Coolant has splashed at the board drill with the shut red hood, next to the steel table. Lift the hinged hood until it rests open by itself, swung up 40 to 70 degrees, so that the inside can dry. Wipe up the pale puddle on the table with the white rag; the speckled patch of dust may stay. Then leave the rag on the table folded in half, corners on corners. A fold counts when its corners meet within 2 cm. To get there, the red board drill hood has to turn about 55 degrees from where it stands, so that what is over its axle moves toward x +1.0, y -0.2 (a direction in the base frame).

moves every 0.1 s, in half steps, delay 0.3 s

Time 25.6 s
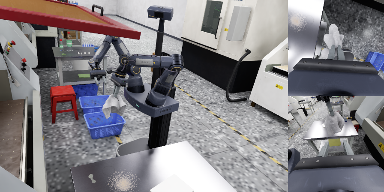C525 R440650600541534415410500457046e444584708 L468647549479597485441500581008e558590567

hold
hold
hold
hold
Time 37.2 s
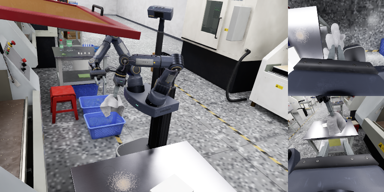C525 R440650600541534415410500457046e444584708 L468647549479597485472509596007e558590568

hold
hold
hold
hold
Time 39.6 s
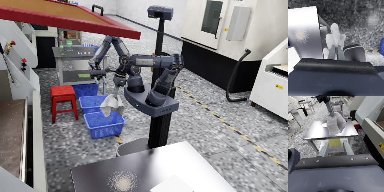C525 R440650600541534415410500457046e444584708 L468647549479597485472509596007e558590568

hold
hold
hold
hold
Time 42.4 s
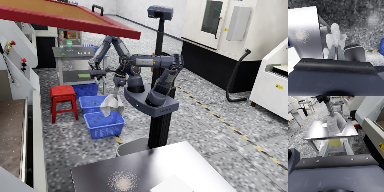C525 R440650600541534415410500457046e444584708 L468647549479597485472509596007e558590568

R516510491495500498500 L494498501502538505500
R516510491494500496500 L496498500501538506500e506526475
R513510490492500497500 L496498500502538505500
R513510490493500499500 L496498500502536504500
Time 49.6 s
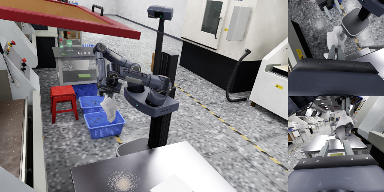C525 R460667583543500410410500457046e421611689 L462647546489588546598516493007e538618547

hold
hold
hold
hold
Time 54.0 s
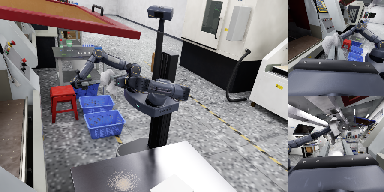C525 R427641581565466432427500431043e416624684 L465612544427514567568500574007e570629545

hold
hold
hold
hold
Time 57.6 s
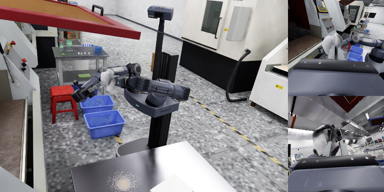C525 R445629544567442453456520412026e435647644 L465613544427514567568500574007e570629545

hold
hold
hold
hold
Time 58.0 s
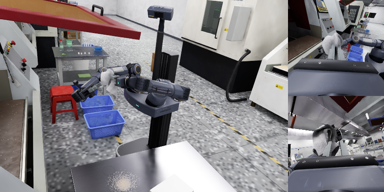C525 R445629544567442453456520413026e435647644 L465613544427514567568500574007e570629545

hold
hold
hold
hold
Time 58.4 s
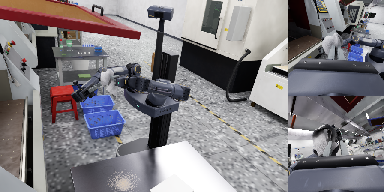C525 R445629544567442453456520413026e435647644 L465613544427514567568500574007e570629545

hold
hold
hold
hold
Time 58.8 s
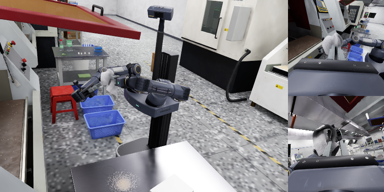C525 R445629544567442453456520413026e435647644 L465613544427514567568500574007e570629545

hold
hold
hold
hold
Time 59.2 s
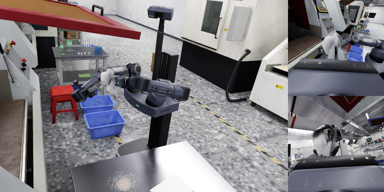C525 R445629544567442453456520413026e435647644 L465613544427514567568500574007e570629545

R516488491
R530478478
R537472475
R533472476500500500500
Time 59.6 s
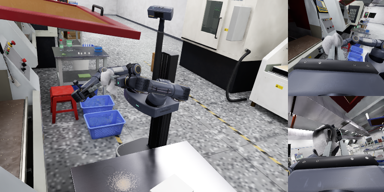C525 R446628543567442453456520413026e436647643 L464613544427514567568500574007e570629545

R531474482
R529476487500500500474
R519482498
R510490509
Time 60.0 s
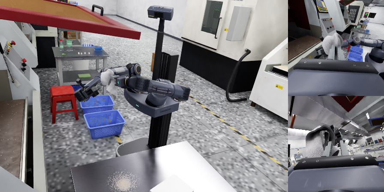C525 R453623537567442453456520412026e442646638 L465613544427514567568500574007e570629545

hold
R501498506
hold
hold
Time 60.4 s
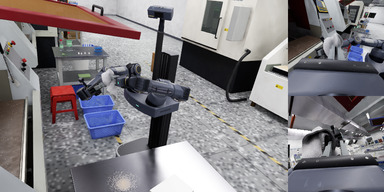C525 R456620537567442453456520412007e441644639 L465613544427514567568500574007e570628545

hold
hold
hold
hold
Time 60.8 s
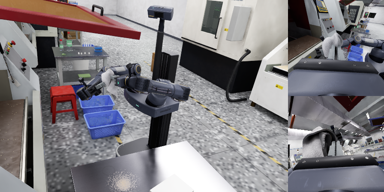C525 R456621537567442453456520412003e441644639 L465613544427514567568500574007e570628545

R501496506
hold
hold
hold
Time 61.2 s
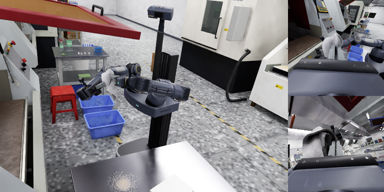C525 R456621537567442453456520412003e441644639 L465613544427514567568500574007e570628545

hold
hold
hold
hold
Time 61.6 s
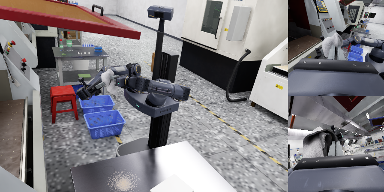C525 R456620537567442453456520412003e441643639 L465613544427514567568500574007e570628545

hold
hold
hold
hold
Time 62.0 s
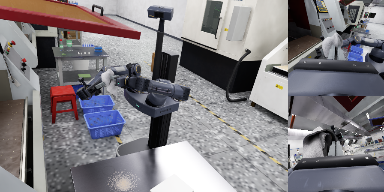C525 R456620537567442453456520412003e441644639 L465613544427514567568500574007e570628545

hold
hold
R502498514511502510500 L503504507500498500500
R504498524522506519500e460420553 L505512511499496498500
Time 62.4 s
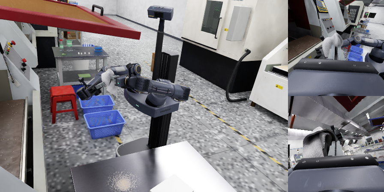C525 R456620537567442453456520412003e441644639 L465613544427514567568500574007e570628545

R500498530526508524500 L507514515
R502502530528508525500 L508514514499496498500
R503502527528508525500 L507514510499496498500
R501500528527508525500 L505514511498498496500
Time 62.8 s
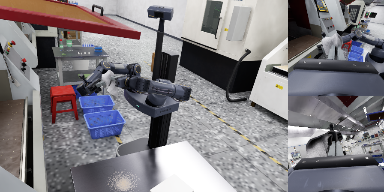C525 R456621541571460442449527418003e435630648 L466615546426515566567500575007e573629545

R501500528526506524500 L505514511498496496500
R501502528528508523500 L506514513
R502502530528508525500 L508514514499496498500
R500502530527508525500 L506516513
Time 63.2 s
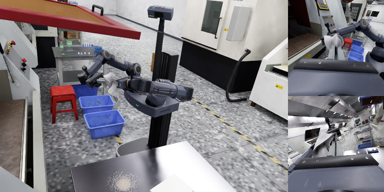C525 R456621547573486433440533428003e434613659 L467619547425517564565500576007e577629546

R500504530526508524500 L503520516499498498500
R500504530528508523500 L501524517498496496500
R499506531528508523500 L498528521497496497500
R501508532526506524500 L497532523497496497500
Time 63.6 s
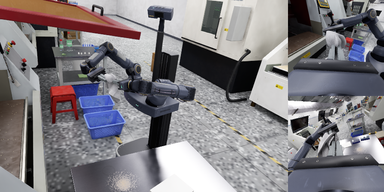C525 R457622552569510429430535437003e439599667 L468623550425518563564499577007e580630547

R500510530526508524500 L494538527498496496500
R499512531526508524500 L493540527498496496500
R499514533528508523500 L491542528497496497500
R499512533528508525500 L489544529497496499504
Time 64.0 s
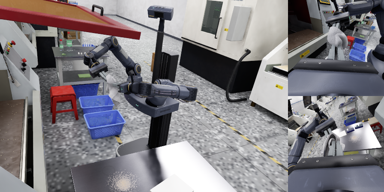C525 R456624558561536430421533448003e448590672 L467630554423521561562499578007e583631548

R501512532527508525500 L492542526497496499500
R500510529526508524500 L496536519498496496515
R498510525528508523500 L499528513
R498506521528508525500 L505522506499498498513
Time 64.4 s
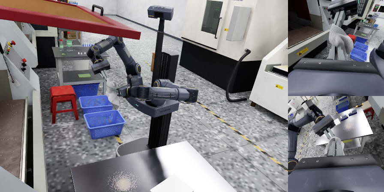C525 R456627565549560436413528460003e456583675 L465640560422523559560500580011e585633548

R500506515526508524500 L514522498
R500506515523508523500 L523524492500500500508
R498504514523508523500e539500474 L535530485
R497502512522506521500e537502470 L546534481498500501506
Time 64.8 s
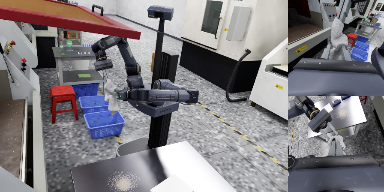C525 R456630569533579448407519470003e464580673 L466646560422524557559500581035e587635549

R500502511522506519500 L554536478
R499502513522506519500 L557538477500500500506
R499504513522506519500 L557540475
R499502512519506518500 L555540476
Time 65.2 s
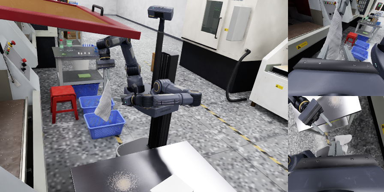C525 R455630571517591462403509477003e472580667 L475654556422524557559500581049e594640552

R500500509512504512500 L534524487
R500498504504502505500 L511506500
hold
hold
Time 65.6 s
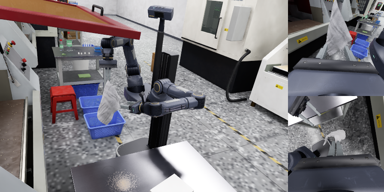C525 R455631573505597475402500481003e476582663 L486661551422524557559500581055e600645555

R502498504
hold
L501496502
hold
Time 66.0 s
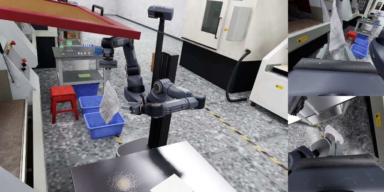C525 R455631573505597475402500481003e476582662 L486661551422524557559500581055e600645555

hold
L501498502
hold
hold
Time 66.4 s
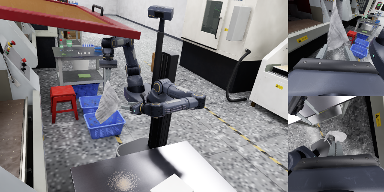C525 R455631573505597475402500481003e476582662 L486661551422524557559500581055e600645555

hold
hold
hold
hold
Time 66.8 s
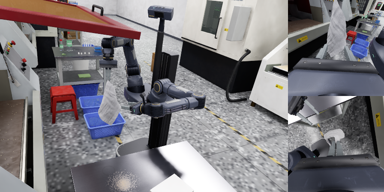C525 R455631573505597474402500481003e476582662 L486661550422524557559500581055e600645555

hold
hold
hold
hold
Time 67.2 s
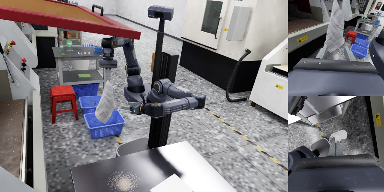C525 R455631573505597474402500481003e476582662 L486661550422524557559500581055e600645555

hold
hold
hold
hold
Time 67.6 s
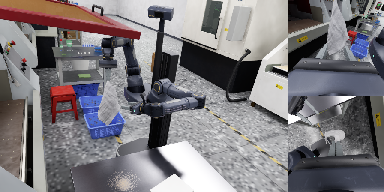C525 R455631573505597474402500481003e476582662 L486661550422524557559500581055e600645555

hold
hold
hold
hold
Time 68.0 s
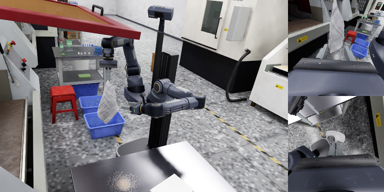C525 R455631573505597475402500481003e476582662 L486661550422524557559500581055e600645555

hold
hold
hold
hold
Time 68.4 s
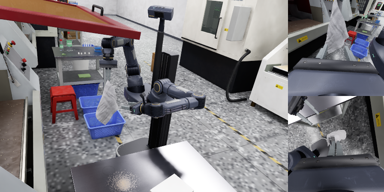C525 R455631573505597475402500481003e476582662 L486661550422524557559500581055e600645555

hold
hold
hold
hold
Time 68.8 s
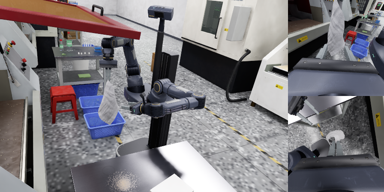C525 R455631573505597475402500481003e476582662 L486661550422524557559500581055e600645555

hold
hold
hold
hold
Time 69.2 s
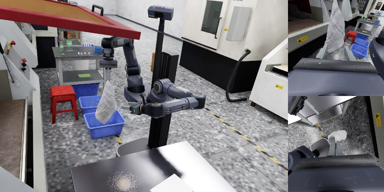C525 R455631573505597474402500481003e476582662 L486661550422524557559500581055e600645555

hold
hold
hold
hold
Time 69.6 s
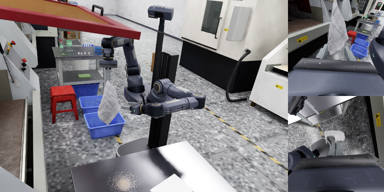C525 R455631573505597475402500481003e476582662 L486661550422524557559500581055e600645555

hold
hold
hold
hold
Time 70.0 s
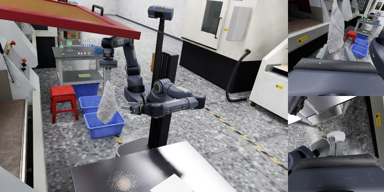C525 R455631573505597475402500481003e476582662 L486661550422524557559500581055e600645555

hold
hold
hold
hold
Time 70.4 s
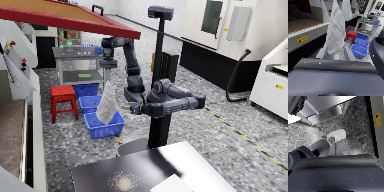C525 R455631573505597474402500481003e476582662 L486661550422524557559500581055e600645555

hold
hold
hold
hold
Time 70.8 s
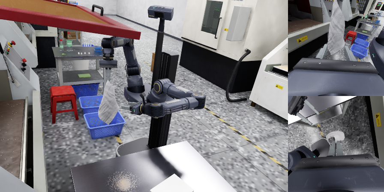C525 R455631573505597475402500481003e476582662 L486661550422524557559500581055e600645555

hold
hold
hold
hold
